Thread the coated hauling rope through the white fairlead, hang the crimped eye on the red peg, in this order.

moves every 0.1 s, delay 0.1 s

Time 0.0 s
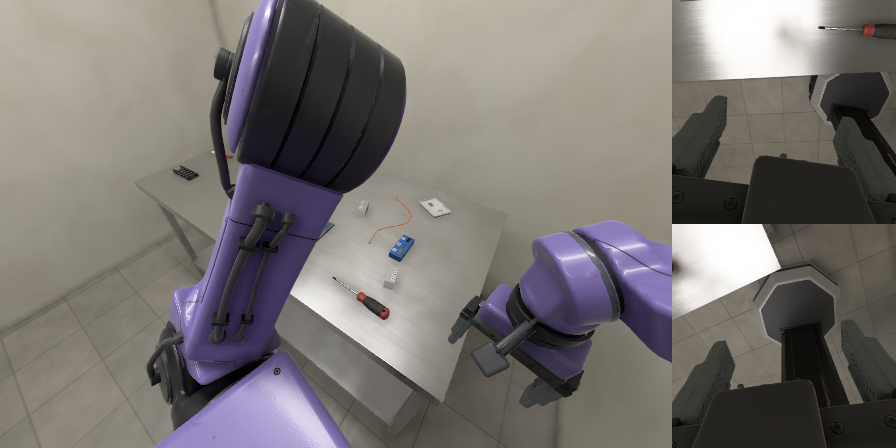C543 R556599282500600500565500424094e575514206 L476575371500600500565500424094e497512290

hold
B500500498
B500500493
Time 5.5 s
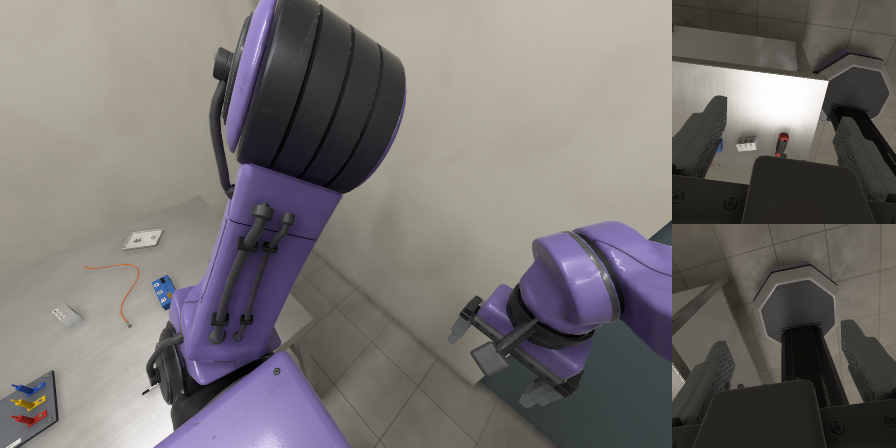C543 R556599282500600500565500424094e574514205 L476575371500600500565500424094e497512290

R499500501 B500500554
R500500501 B500500561
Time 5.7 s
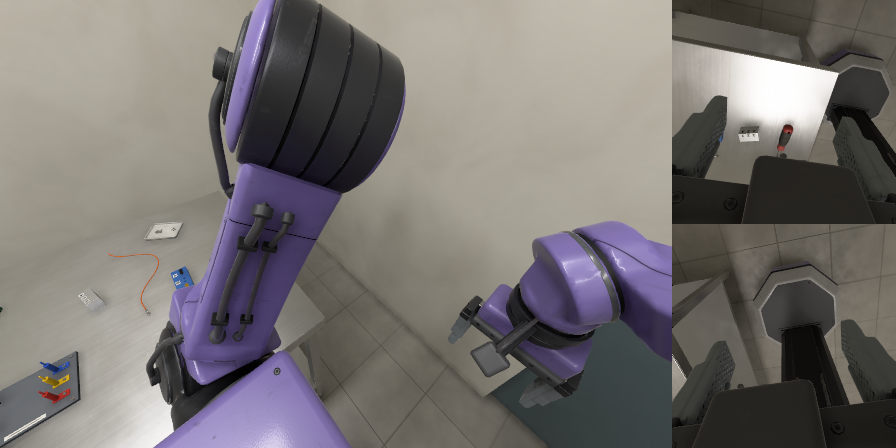C543 R556599283500600500564500424094e575514205 L476575371500600500565500424094e499512290

B500500567
B500500573
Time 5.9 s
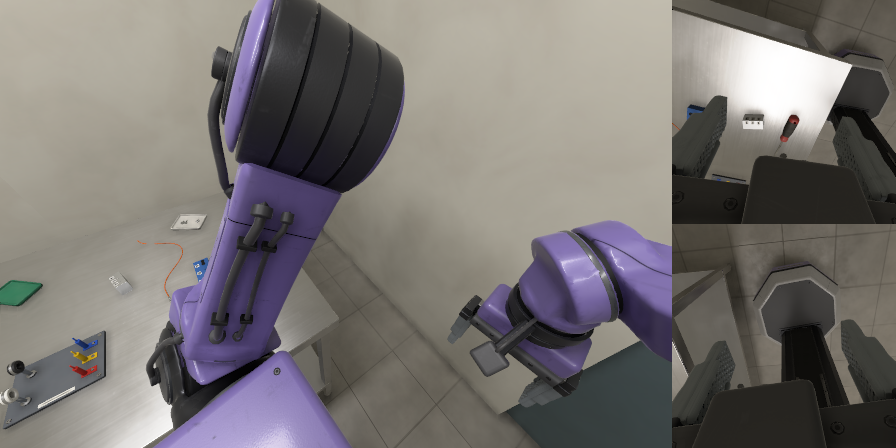C543 R556599283500600500565500424094e574514204 L476575371500600500565500424094e498512290

L498500499 B500500577
R499500500 B500500580
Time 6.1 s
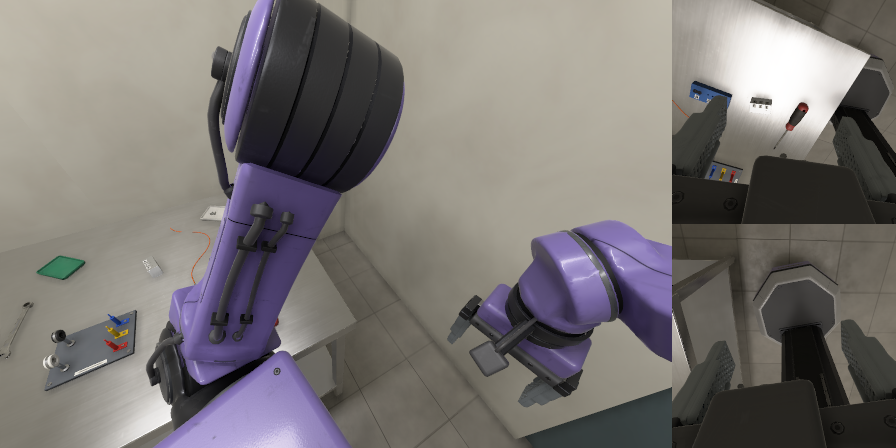C543 R556599283500600500565500424094e574514204 L476575371500600500565500424094e499512290

L499500500 B500500582
B500500583
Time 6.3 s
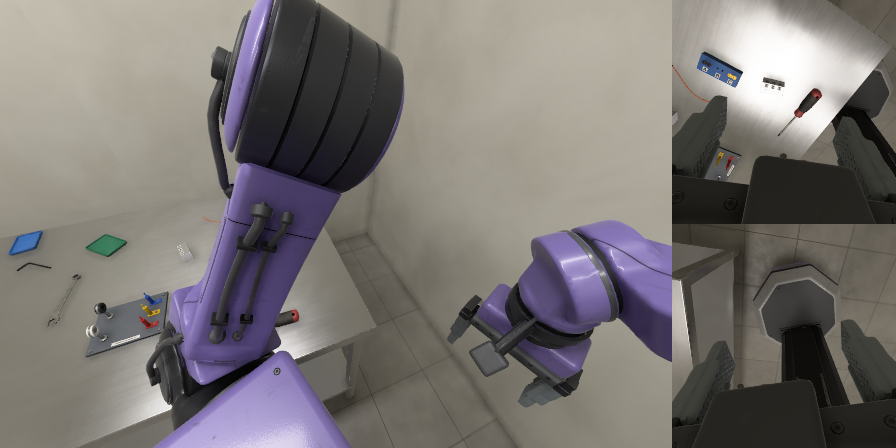C543 R556599283500600500565500424094e574514204 L476575371500600500565500424094e499512290

B500500582
B500500579
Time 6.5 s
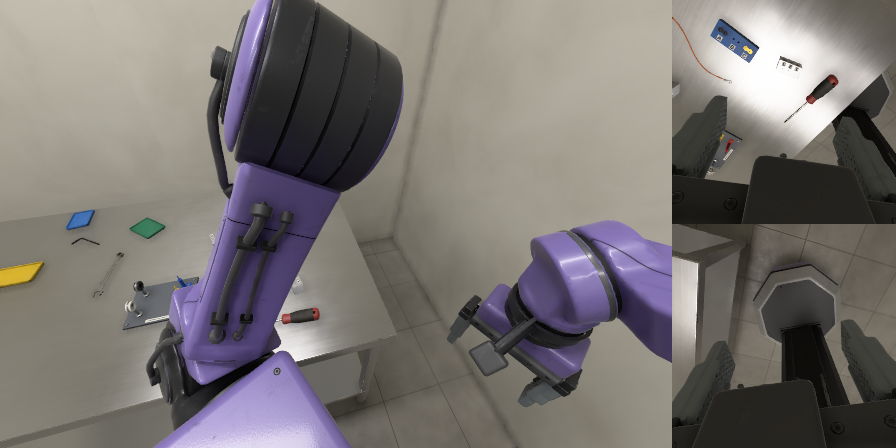C543 R556599283500600500565500424094e574514204 L476575371500600500565500424094e499512290

B500500576
B500500572
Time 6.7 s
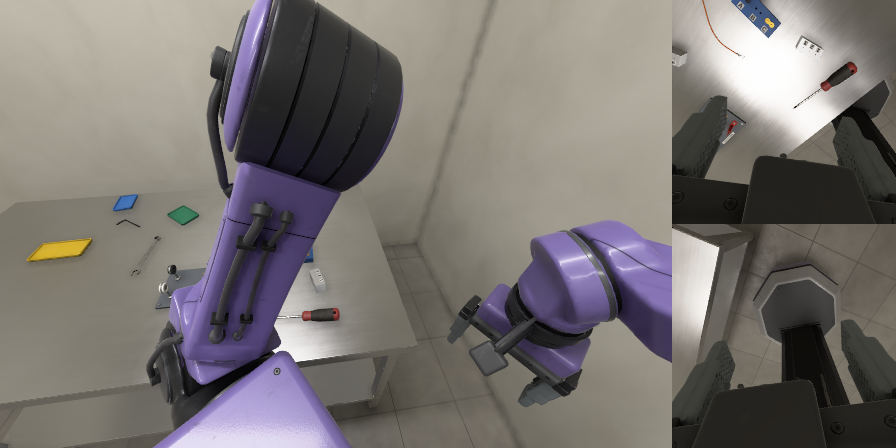C543 R556599283500600500565500424094e574514204 L476575371500600500565500424094e499512290

B500500566
B500500559
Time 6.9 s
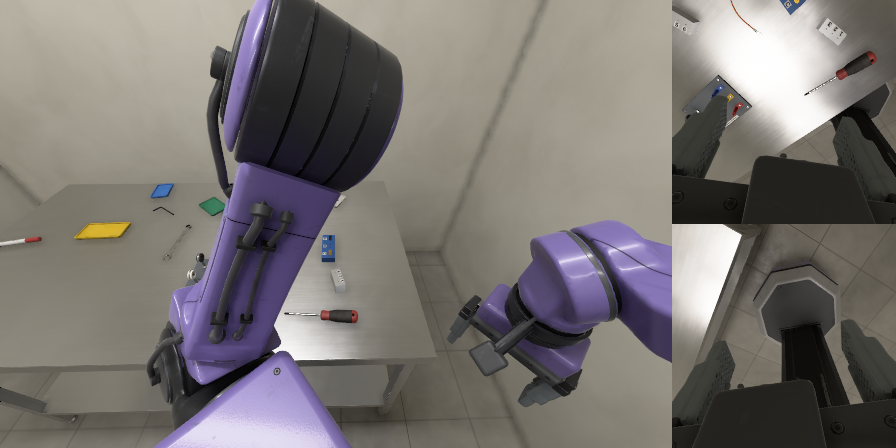C543 R556599283500600500565500424094e574514204 L476575371500600500565500424094e499512290

L501500499 B500500551
B500500543
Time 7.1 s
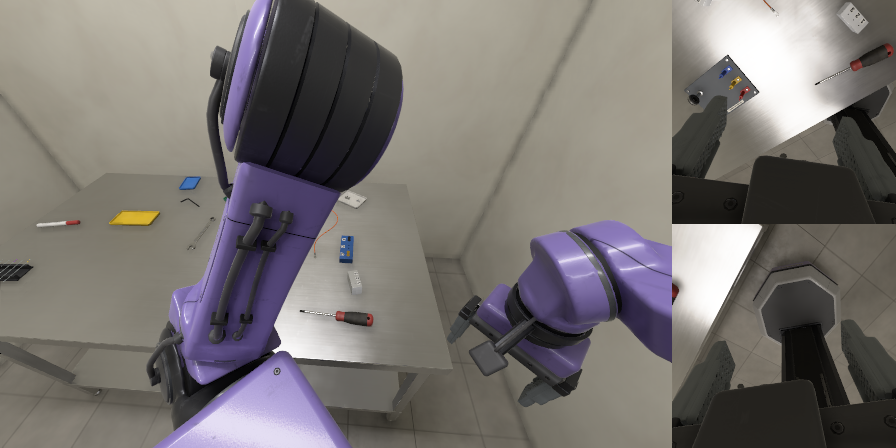C543 R556599283500600500565500424094e574514205 L476575371500600500565500424094e498512290

L502499499 B500500534
R501500499 B500500525
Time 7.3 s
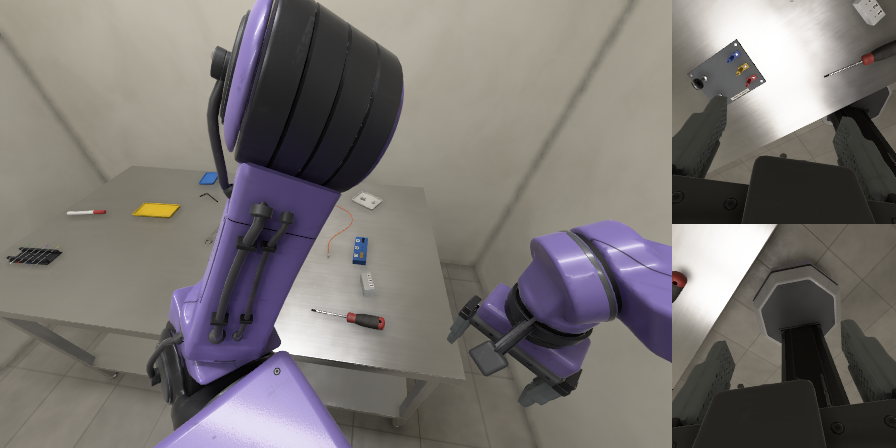C543 R556599283500600500565500424094e575514205 L476575371500600500565500424094e498512290

B500500515
L502500500
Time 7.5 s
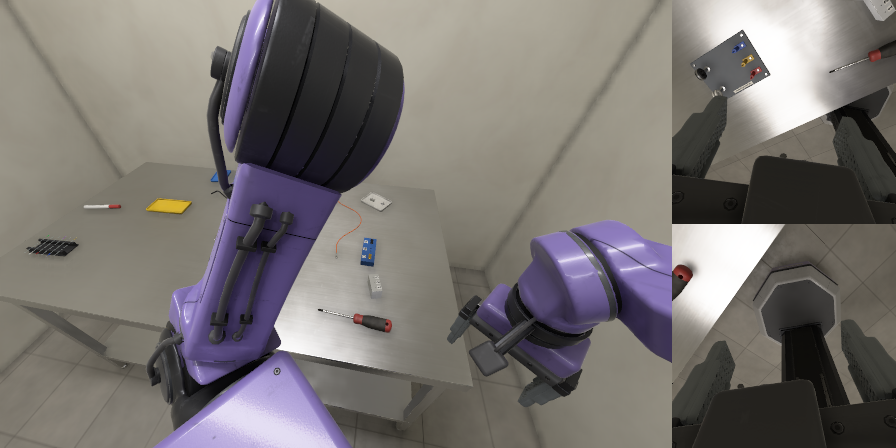C543 R556599283500600500565500424094e575514206 L476575371500600500565500424094e497512290

R501500499
hold
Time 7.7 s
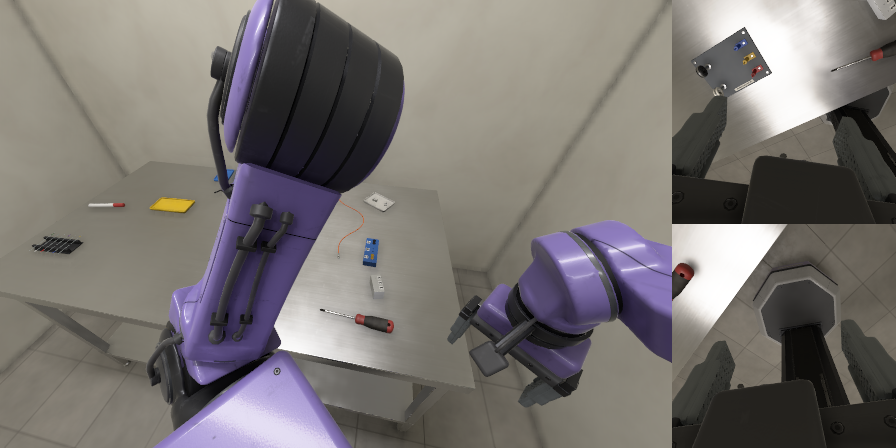C543 R556599283500600500564500424094e575514206 L476575371500600500565500424094e497512290

hold
hold
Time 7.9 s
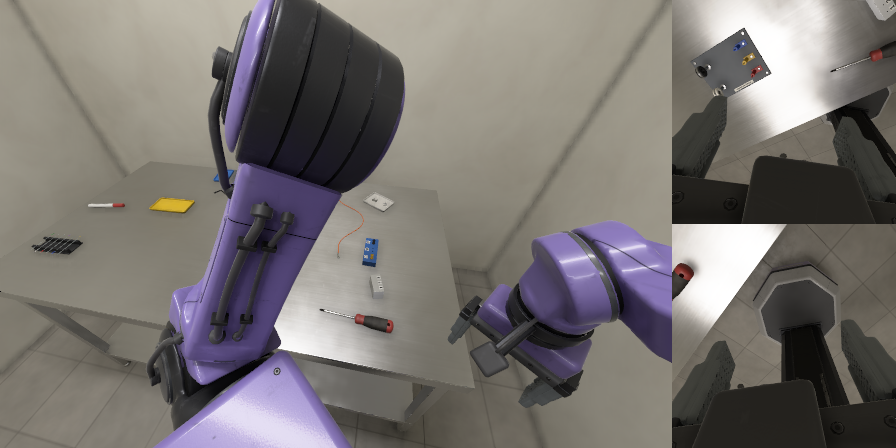C543 R556599283500600500564500424094e575514206 L476575371500600500565500424094e497512290

hold
L503505502500498500500
L506512504499497501493
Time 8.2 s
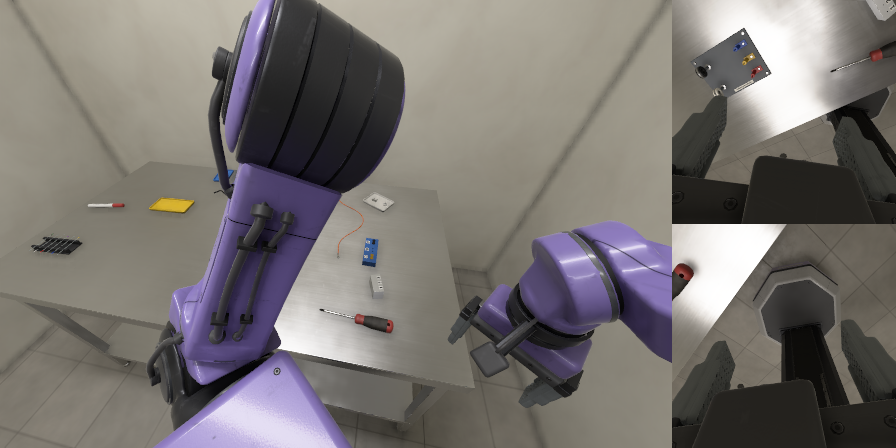C543 R556599282500600500565500424094e575514206 L477575371500600500565500424094e497512290

L512524509499493501500
L517535513498490502486
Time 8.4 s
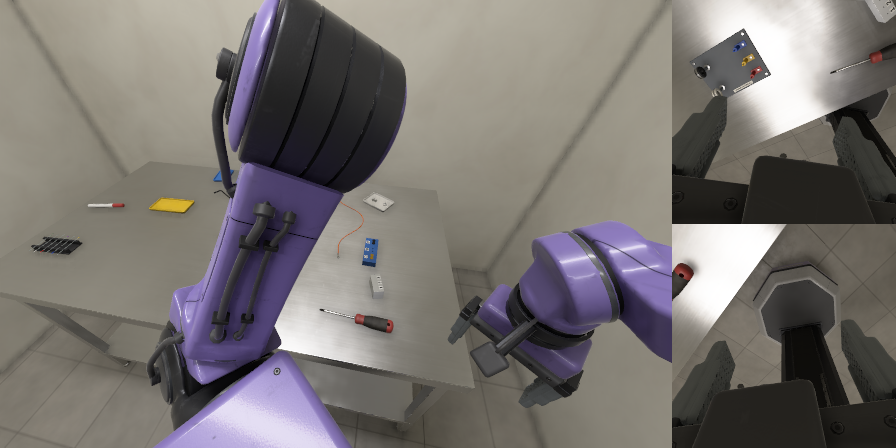C543 R556599283500600500565500424094e575514206 L477576372500600500566500425094e498513291

L523546517498487503500e520518524
L526554519497486503481e523523529
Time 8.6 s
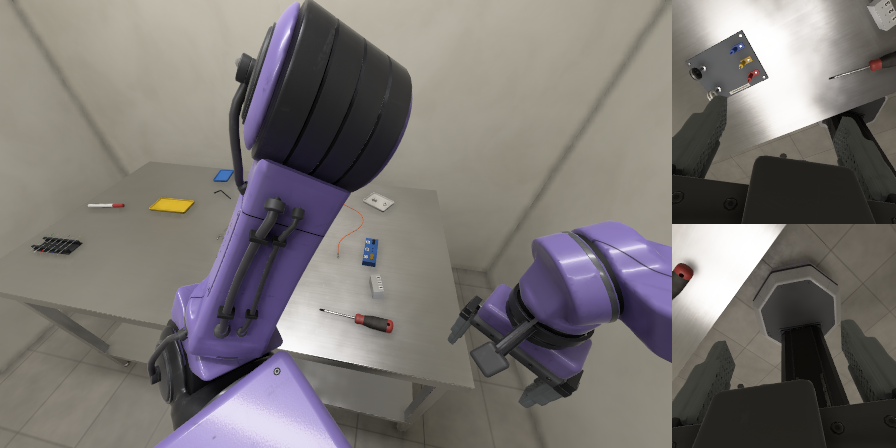C543 R556599283500600500565500424094e575514206 L481583374498600498571500430093e501516296

L526560519497486503500e522527531
L526563518497486502494e520529532
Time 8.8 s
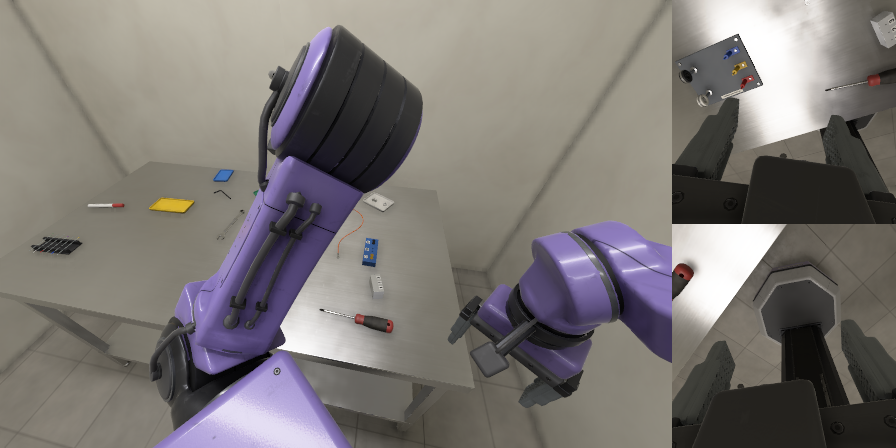C543 R556599282500600500565500424094e575514206 L484590377497600497575500434075e503518298

L524564517497486502500e518530532
L523564516498487502496e516532532
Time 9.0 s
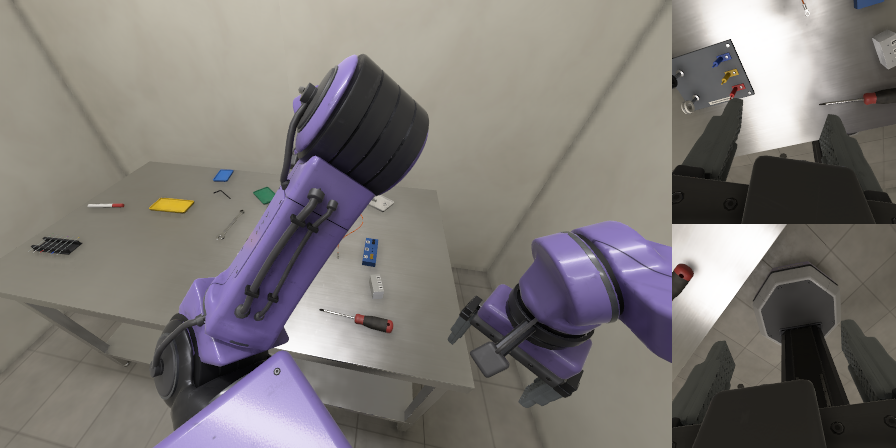C543 R556599282500600500565500424094e575514206 L488600380496600494580500441069e506523304

L522565516498488501500e514534532
L522565515498488501496e511536531
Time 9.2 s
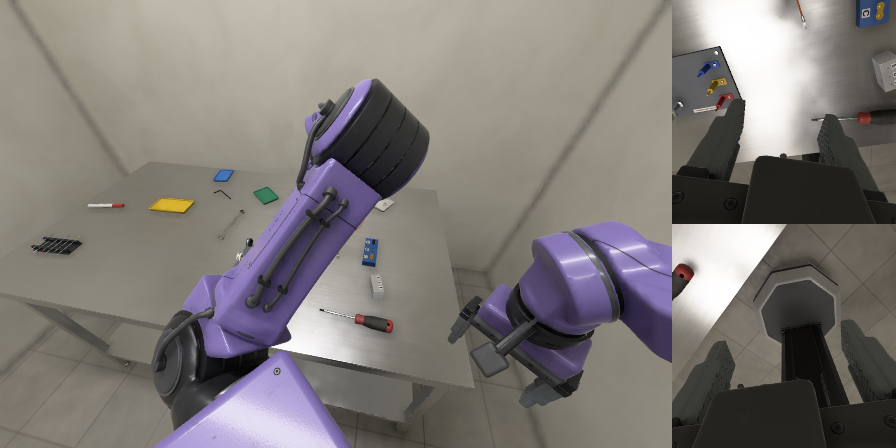C543 R556599282500600500565500424094e575514206 L492611383495600492585500447065e509528309

L520561513498489501500e509536529
L517555511498490501500e507534525
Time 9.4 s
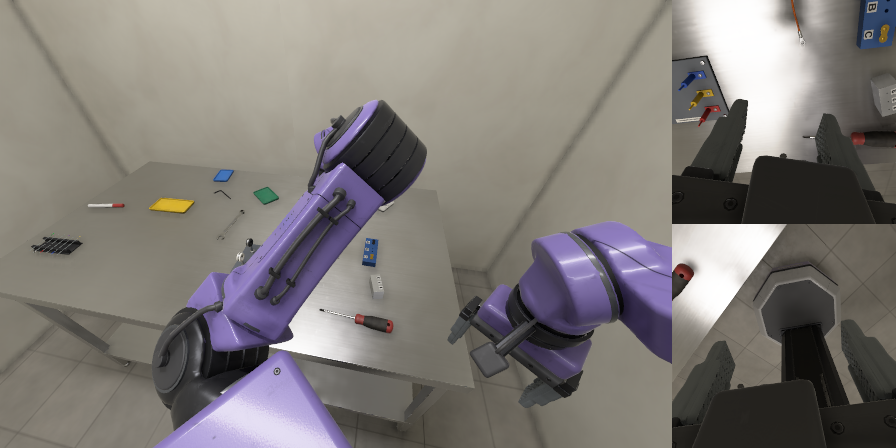C543 R556599282500600500565500424094e575514206 L497624386495599489589500455061e512537317

L513542509499493501500
L509530506499495500500
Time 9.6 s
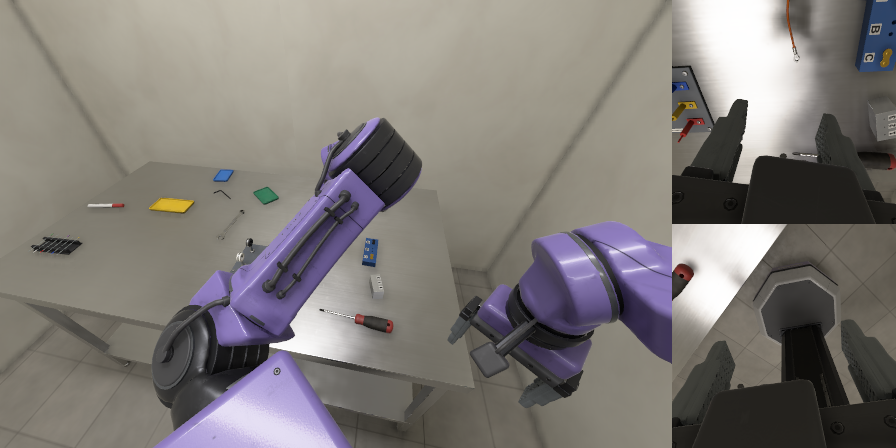C543 R556599282500600500565500424094e575514206 L499631387494599488591500459061e513540319

L506516503
hold
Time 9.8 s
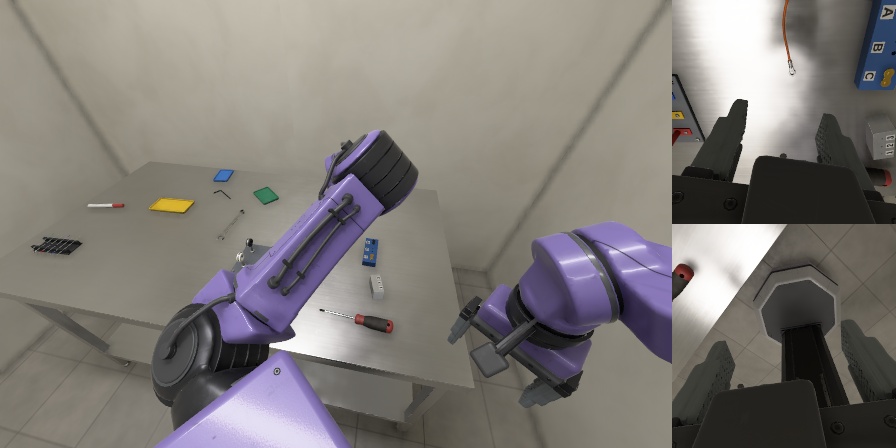C543 R556599282500600500565500424094e575514206 L501637389494599487592500462061e513544322

L501501501
hold
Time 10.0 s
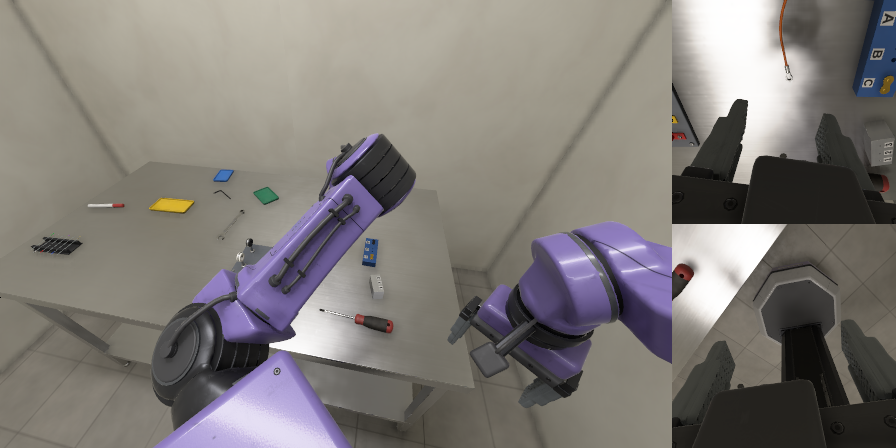C543 R556599282500600500565500424094e575514206 L501639389495599487593500463061e513545323

hold
L500504504501500500495
L501509508502500499485
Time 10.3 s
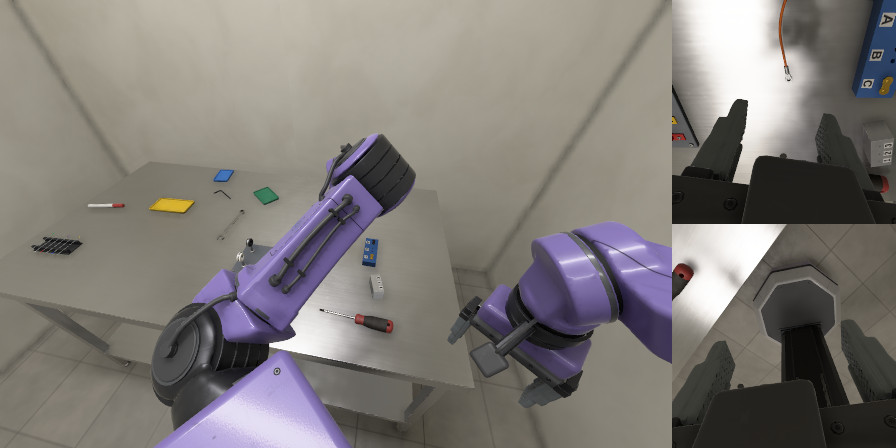C543 R556599282500600500565500424094e575514206 L501639389495599487593500463061e513545323

L502517515504501499500
L503525522506502498489
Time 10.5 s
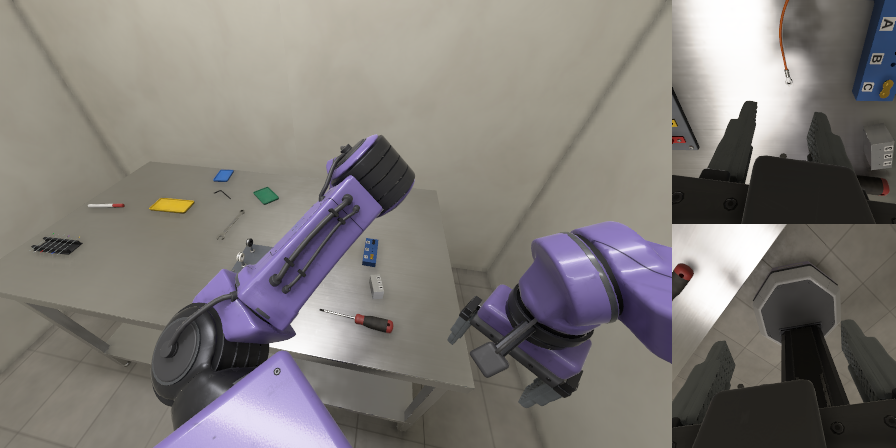C543 R556599282500600500565500424094e575514206 L501640390495599488593500463046e513546324

L504532529507503497500
L505535531508503496493e496530519
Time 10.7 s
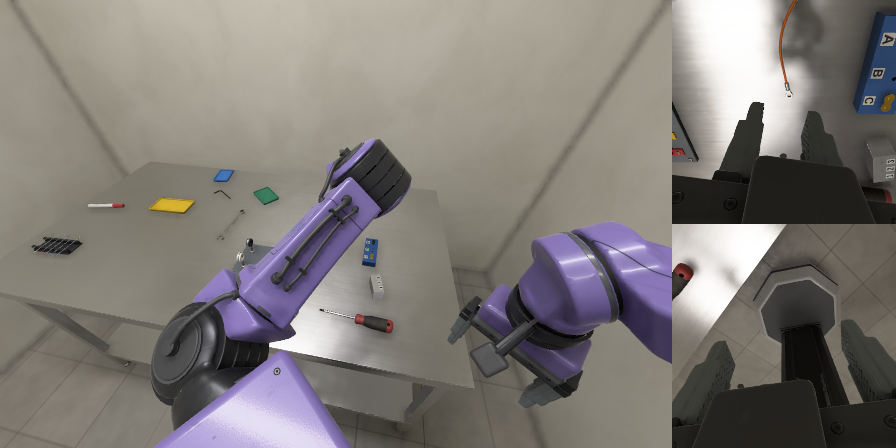C543 R556599283500600500565500424094e575514206 L502644394496599490592500462035e512548326

L504533529507503497500e495529517
L504529523506502497500e496525513
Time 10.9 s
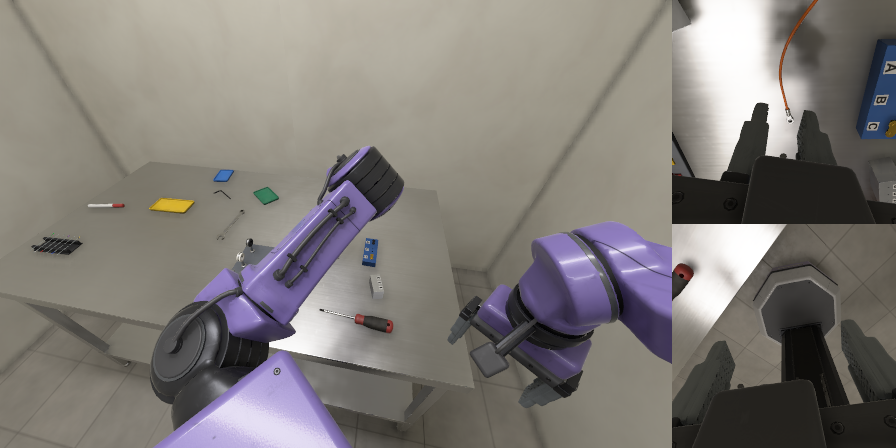C543 R556599282500600500565500424094e575514206 L502650399498600494592500460028e511553329

L503525515
L501522508
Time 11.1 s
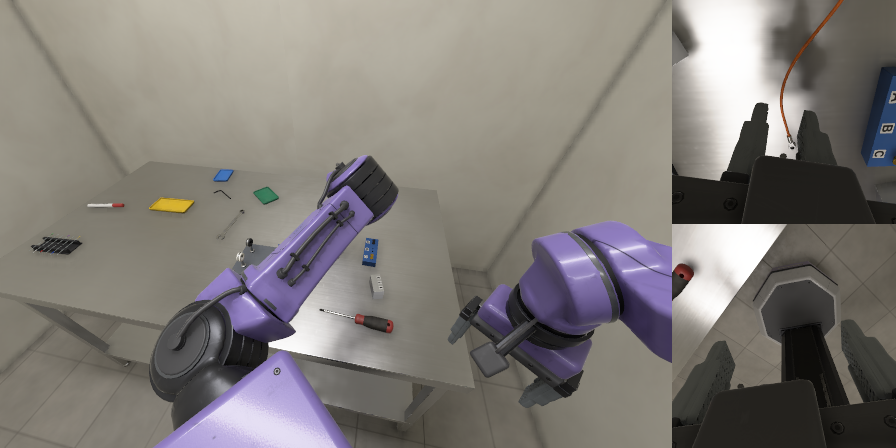C543 R556599282500600500565500424094e575514206 L503655403499600498591500459028e511558332

L500518503
L500514501
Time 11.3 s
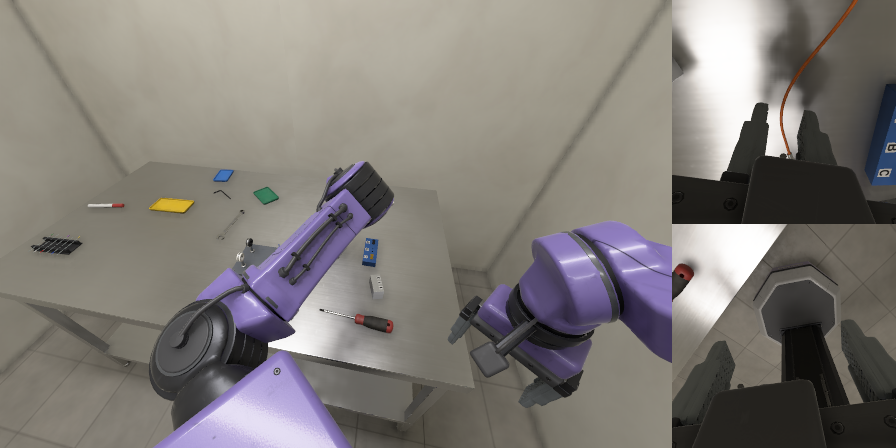C543 R556599282500600500565500424094e575514206 L503659405500600499591500459028e510561333

L500510500501500500500
L500508500
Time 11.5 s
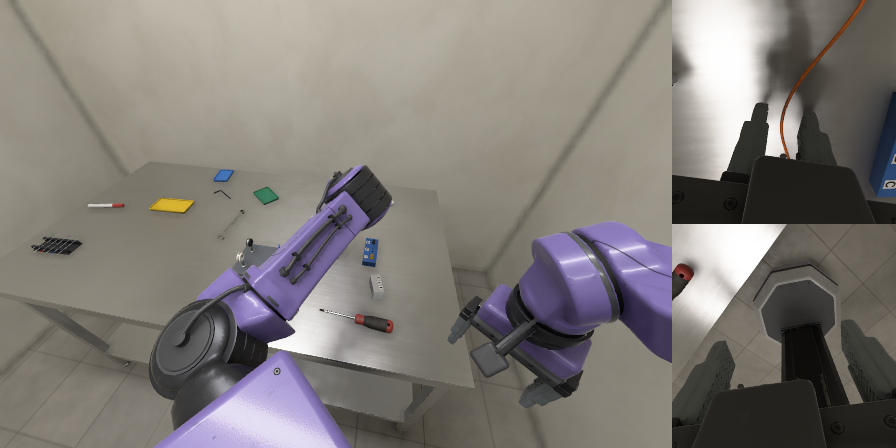C543 R556599282500600500565500424094e575514206 L503662405500600499591500459028e510563334

hold
hold
